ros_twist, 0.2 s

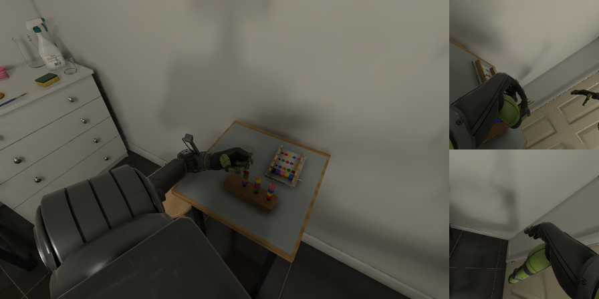R 465 -266 394, 0 0 -100, 100 0 0, 96, tips 15 -12 123, 21 106 124, 4 106 125, -13 107 122, -28 104 102. L 387 340 131, 2 -99 15, -100 -4 -8, 0, tips 18 -38 106, 20 -51 108, 6 -44 66, -9 -40 59, -21 -40 53. Base. Head 51 46. Camera 72 64 635, 43 55 -72, 78 -62 0

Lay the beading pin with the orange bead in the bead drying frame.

right_twist: {linear: {x: 0.000, y: 0.000, z: 0.000}, angular: {x: 0.00, y: 0.00, z: 0.00}}
right_gripper: {position: 0.096}
right_thumb: {thumb_x: 0.000, thumb_y: 0.000, thumb_z: 0.000}
right_index: {index_x: 0.000, index_y: 0.000, index_z: 0.000}
right_middle: {middle_x: 0.000, middle_y: 0.000, middle_z: 0.000}
right_ring: {ring_x: 0.000, ring_y: 0.000, ring_z: 0.000}
right_little: {little_x: 0.000, little_y: 0.000, little_z: 0.000}
left_twist: {linear: {x: -0.003, y: 0.001, z: 0.010}, angular: {x: 0.00, y: 0.00, z: 0.00}}
left_gripper: {position: 0.000}
left_thumb: {thumb_x: 0.000, thumb_y: 0.000, thumb_z: 0.000}
left_index: {index_x: 0.000, index_y: 0.000, index_z: 0.000}
left_middle: {middle_x: 0.000, middle_y: 0.000, middle_z: -0.009}
left_ring: {ring_x: 0.000, ring_y: -0.005, ring_z: -0.003}
left_little: {little_x: -0.001, little_y: -0.004, little_z: -0.005}
cmd_vel: {linear: {x: 0.000, y: 0.000}, angular: {z: 0.00}}
head: {pan: 0.00, tilt: 0.00}
